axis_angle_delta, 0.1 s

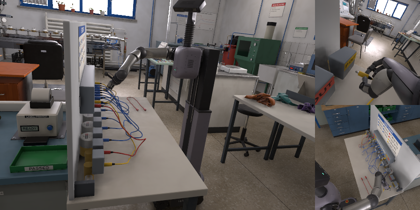R 598 -32 915, 51 -6 -86, -10 -100 1, 2, tips 14 28 90, 16 47 92, 6 38 53, -8 36 47. Base. Camera 678 1472 1352, -28 -90 -32, -96 26 10

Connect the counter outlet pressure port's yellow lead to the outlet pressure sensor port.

position: 0.1 0.0 -0.2; rotation: 0.54 -0.55 -0.64 0.3; gripper: 0.0; thumb: 0.2 1.7 -1.0; index: 0.3 -1.6 -1.2; middle: 0.0 0.0 0.1; ring: 0.0 0.0 0.0
base: 0.0 0.0 0.0
